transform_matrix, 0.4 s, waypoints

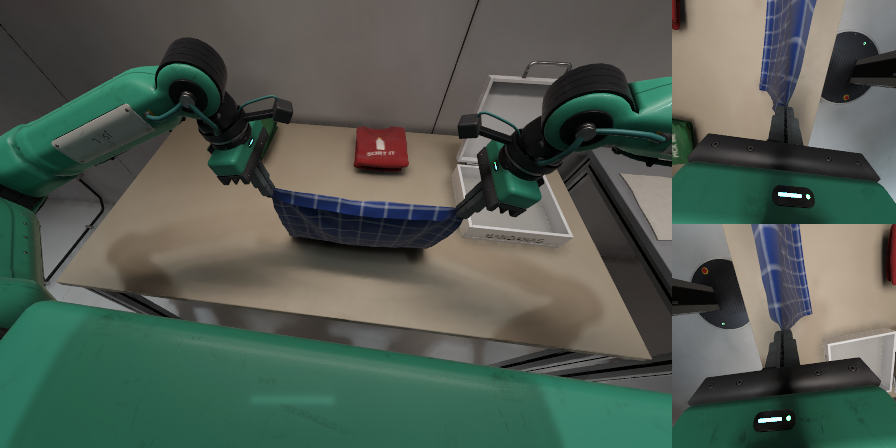R 442 -177 1103, 6 22 -97, 100 -1 6, 2. L 444 187 1103, 6 -21 -98, -100 0 -6, 2. Base. Head 8 55. Camera 126 10 1471, 57 8 -82, 14 -99 0
right matrix: -0.006 0.998 0.060 0.442 0.977 -0.007 0.215 -0.177 0.215 0.059 -0.975 1.103; gripper: 0.002
left matrix: -0.017 -0.998 0.060 0.444 -0.978 0.005 -0.208 0.187 0.207 -0.062 -0.976 1.103; gripper: 0.002
base: 0.000 0.000 0.000
head: 0.139 0.960

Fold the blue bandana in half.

right matrix: -0.003 1.000 0.026 0.429 0.957 -0.004 0.289 -0.179 0.289 0.025 -0.957 1.169; gripper: 0.000
left matrix: -0.002 -1.000 0.025 0.429 -0.961 -0.005 -0.278 0.187 0.278 -0.025 -0.960 1.169; gripper: 0.000
